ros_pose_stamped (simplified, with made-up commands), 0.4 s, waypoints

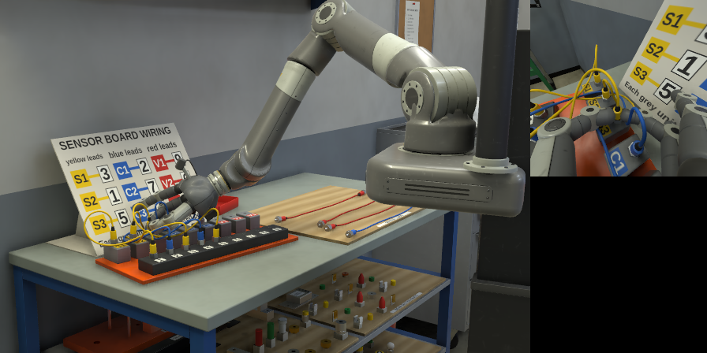R 697 61 70, 69 53 -49, 61 -79 0, 6, tips 0 -17 157, 30 95 177, 0 13 161, -30 95 176. Base. Camera -159 1385 506, 38 -90 -20, -92 -39 1
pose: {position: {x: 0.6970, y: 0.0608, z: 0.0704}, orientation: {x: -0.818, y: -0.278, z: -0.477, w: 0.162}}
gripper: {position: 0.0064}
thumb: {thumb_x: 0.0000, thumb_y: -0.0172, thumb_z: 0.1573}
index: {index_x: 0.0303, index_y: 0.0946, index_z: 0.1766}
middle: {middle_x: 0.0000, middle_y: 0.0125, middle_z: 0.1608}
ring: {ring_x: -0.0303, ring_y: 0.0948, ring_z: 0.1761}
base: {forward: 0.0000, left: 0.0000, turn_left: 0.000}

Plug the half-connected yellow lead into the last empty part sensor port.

pose: {position: {x: 0.6984, y: 0.0601, z: 0.0535}, orientation: {x: -0.819, y: -0.279, z: -0.474, w: 0.161}}
gripper: {position: 0.0000}
thumb: {thumb_x: 0.0000, thumb_y: -0.0077, thumb_z: 0.1526}
index: {index_x: 0.0303, index_y: 0.0936, index_z: 0.1765}
middle: {middle_x: 0.0000, middle_y: -0.0038, middle_z: 0.1514}
ring: {ring_x: -0.0303, ring_y: 0.0950, ring_z: 0.1761}
base: {forward: 0.0001, left: 0.0000, turn_left: 0.000}
